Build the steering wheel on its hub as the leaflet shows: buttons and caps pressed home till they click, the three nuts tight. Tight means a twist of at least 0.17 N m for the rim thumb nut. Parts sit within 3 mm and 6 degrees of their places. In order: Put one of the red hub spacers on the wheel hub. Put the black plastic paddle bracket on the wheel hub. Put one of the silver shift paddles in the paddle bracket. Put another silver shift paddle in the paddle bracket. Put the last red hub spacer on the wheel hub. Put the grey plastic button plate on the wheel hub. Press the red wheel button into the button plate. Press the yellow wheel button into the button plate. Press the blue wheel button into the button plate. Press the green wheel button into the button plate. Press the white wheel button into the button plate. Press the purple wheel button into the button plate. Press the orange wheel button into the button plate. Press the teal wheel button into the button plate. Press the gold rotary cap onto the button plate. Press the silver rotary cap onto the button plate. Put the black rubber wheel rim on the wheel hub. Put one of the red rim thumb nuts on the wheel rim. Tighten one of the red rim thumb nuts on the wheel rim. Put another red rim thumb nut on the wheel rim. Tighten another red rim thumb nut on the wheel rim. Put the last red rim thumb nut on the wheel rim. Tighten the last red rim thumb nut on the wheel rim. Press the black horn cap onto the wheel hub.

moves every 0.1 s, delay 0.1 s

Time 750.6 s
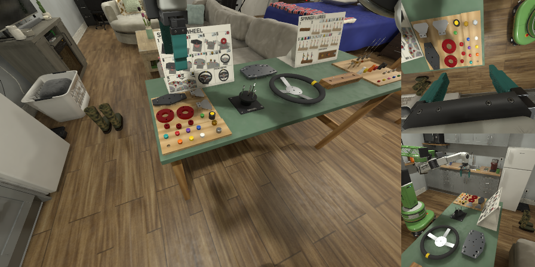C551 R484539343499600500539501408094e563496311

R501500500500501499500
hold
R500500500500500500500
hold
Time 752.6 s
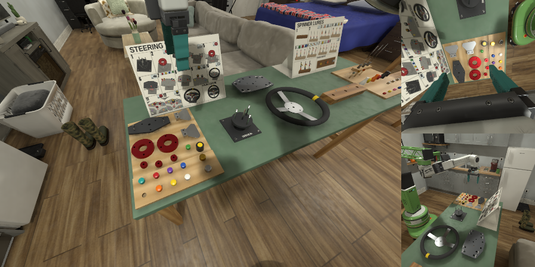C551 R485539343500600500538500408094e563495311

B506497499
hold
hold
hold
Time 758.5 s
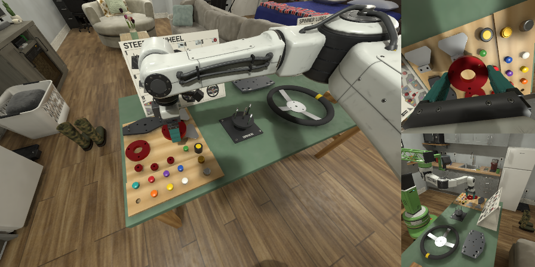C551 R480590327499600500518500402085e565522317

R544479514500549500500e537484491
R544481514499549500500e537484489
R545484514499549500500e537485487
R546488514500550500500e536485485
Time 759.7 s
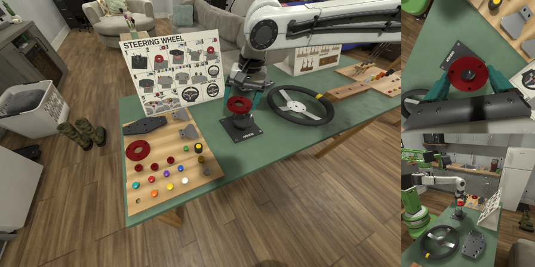C551 R537578345500600500408500539085e608508298

R512509503500512500500
R504507501
R502503501500501500500
hold
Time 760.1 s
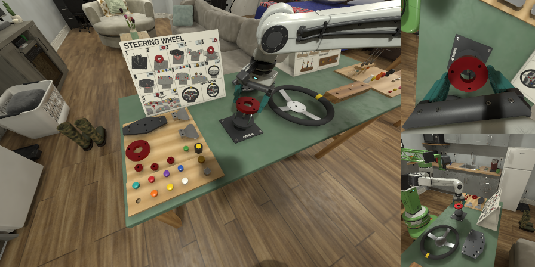C551 R544581348500600500420500560085e612509296

hold
hold
R500501500
R499503500
R499504501
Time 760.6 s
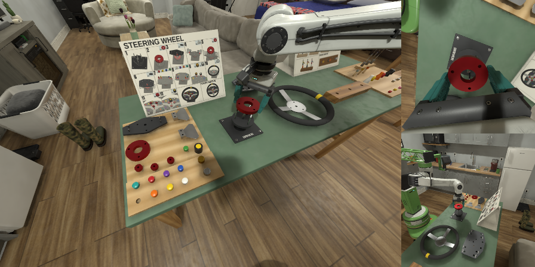C551 R544581348500600500420500560085e612509296

R500505501
R500505500501501500500
R500505499
R500504500500500500500
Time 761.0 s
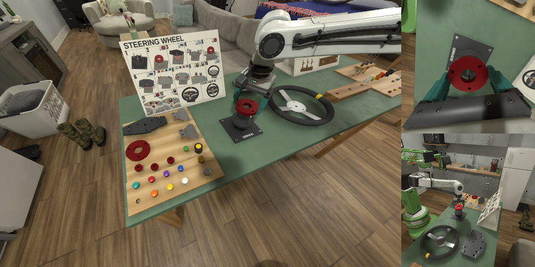C551 R544583348500600500420500560085e612511297

R500504500
hold
hold
hold
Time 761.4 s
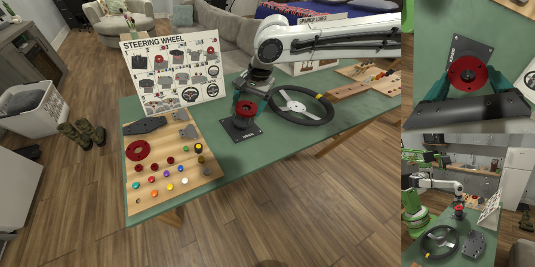C551 R544586348500600500421500561085e612512297

R500507500
R500516500
R500523499e499511503
R500523500e500511502
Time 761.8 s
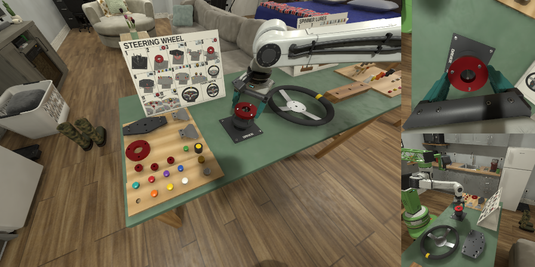C551 R544589348500600500421500561085e612514297

R500519500e498510503
R500513500
R500505500
hold
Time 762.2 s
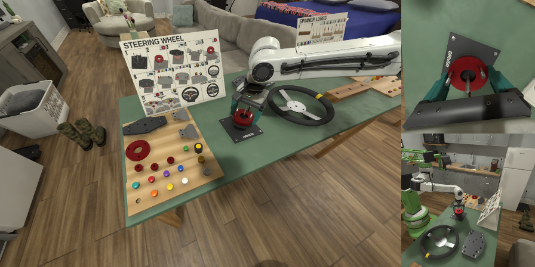C551 R544597348500600500421500561085e611518298

hold
R500501499500500500514
hold
hold
R500500500
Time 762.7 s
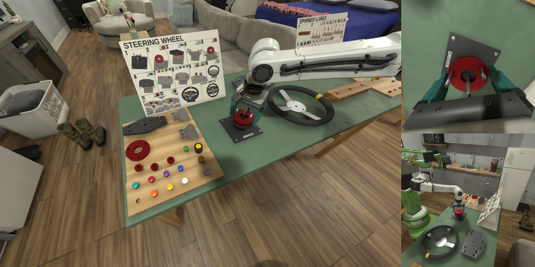C551 R544598348500600500421500561094e611518299

hold
hold
R500490500
R500479500
R500465500
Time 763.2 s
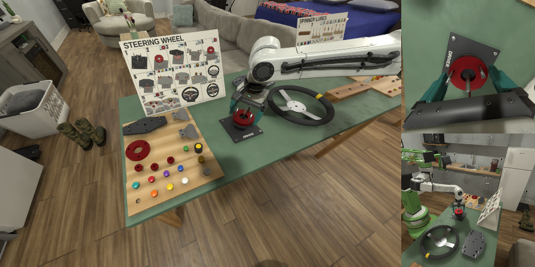C551 R544596348500600500421500561094e611518298

R497458500500497500500e499476496
R483463499500483500500e489478503
R466476499500469500500
R452490499500462500500
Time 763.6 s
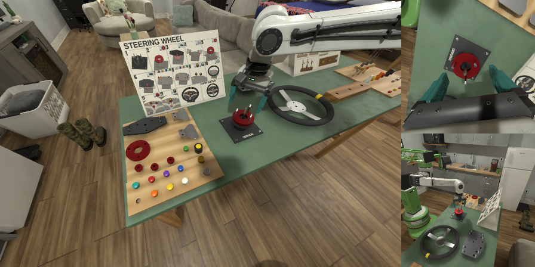C551 R539580348500600500412500547094e610509298

R446498499500461500500
R443503498500461500500e458508524
R442503498500461500500e455507522
R442504498500461500500e454507519
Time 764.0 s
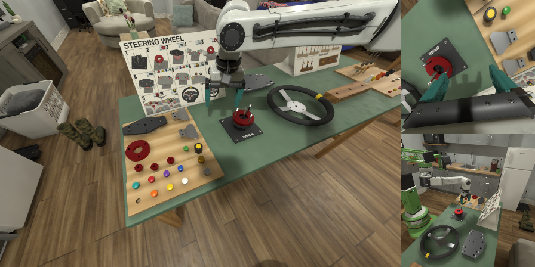C551 R517579348500600500400500492094e595512307

R443506499500461500500
R444508499500462500500
R444510498500462501500
R444511498501461501500e448512509
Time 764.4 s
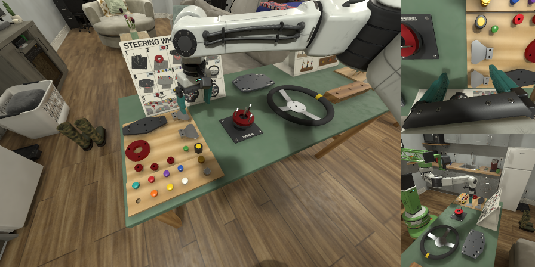C551 R493582347500600499420500440094e575516314

R444511499501461500500e446510505
R444511499501462500500e444512502
R444512498500462501500e446513498
R444512498500461501500e444511494
